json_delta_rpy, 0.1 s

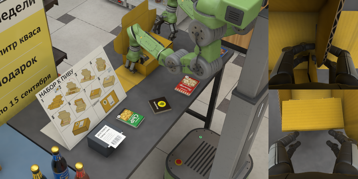R 502 -143 89, 1 30 -95, 100 -2 1, 81, tips 16 -47 147, 18 50 146, -18 48 147, -18 -48 146. L 507 116 -2, 2 0 -100, 1 100 0, 0, tips 19 12 128, 18 -1 127, -18 -13 127, -18 2 128. Base. Camera -439 1264 1298, 46 -55 -70, -77 -64 0

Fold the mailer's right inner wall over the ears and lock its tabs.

{"right": {"position": {"x": 0.2, "y": 0.6, "z": -3.0}, "rotation": {"roll": -3.8, "pitch": 0.0, "yaw": 0.1}, "grip": 0.62}, "left": {"position": {"x": 0.1, "y": 0.3, "z": -0.1}}}
